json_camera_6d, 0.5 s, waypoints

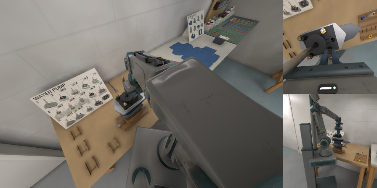R -28 1 519, -5 50 87, 86 -41 29, 12. Base. Head 9 55. Camera 740, 0 -58 -82
{"arm": {"position": [-0.028, 0.001, 0.519], "rotation": [-0.502, -0.764, 0.406, 0.863, -0.413, 0.290], "gripper": 0.012}, "base": [0.000, 0.000, 0.000], "head": [0.153, 0.958]}

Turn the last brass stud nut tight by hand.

{"arm": {"position": [-0.027, 0.000, 0.519], "rotation": [-0.971, -0.238, 0.030, 0.213, -0.796, 0.566], "gripper": 0.027}, "base": [0.000, 0.000, 0.000], "head": [0.153, 0.958]}
